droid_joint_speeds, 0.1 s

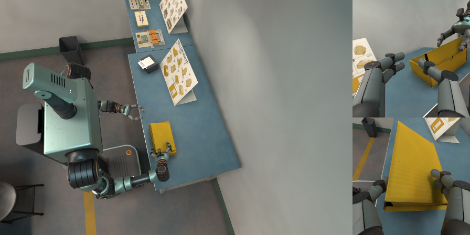R joints -6 5 100 60 -84 -5, 416 -74 901, 13 82 -56, 98 -1 20, 88, tips 0 -53 145, 12 47 147, -12 56 146. L joints -42 10 101 148 -46 -75, 336 172 941, 86 -50 11, -45 -83 -32, 26, tips 0 22 145, 12 -21 147, -12 -21 146. Torso joints 810. Base. Camera 325 -425 2167, 18 38 -91, 97 -25 8

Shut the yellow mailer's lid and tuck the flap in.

[-0.05, -0.01, 0.00, -0.02, 0.06, -0.21, 0.19, 0.000, -0.011, 0.000, 0.000, 0.000, 0.000, 0.000, 0.013, 0.000, 0.00, 0.00, 0.00, 0.00, 0.00, 0.00, 0.79, 0.000, 0.000, 0.000, 0.000, 0.000, 0.000, 0.000, 0.000, 0.000, 0.000, 0.000, 0.000, 0.00]
